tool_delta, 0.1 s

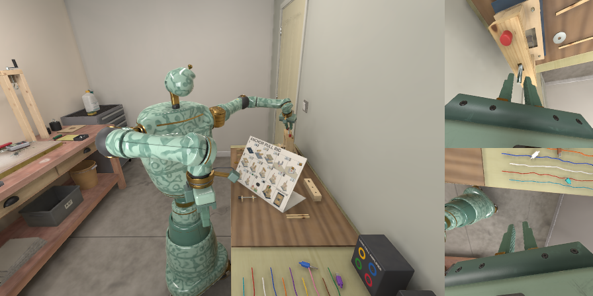R -67 412 439, 0 100 0, 28 0 -96, 17. L 467 512 1444, 28 90 34, -77 0 64, 22. Base. Camera 765, -2 41 91, 100 5 0

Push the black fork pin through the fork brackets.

R500500500 L496498468500503506500
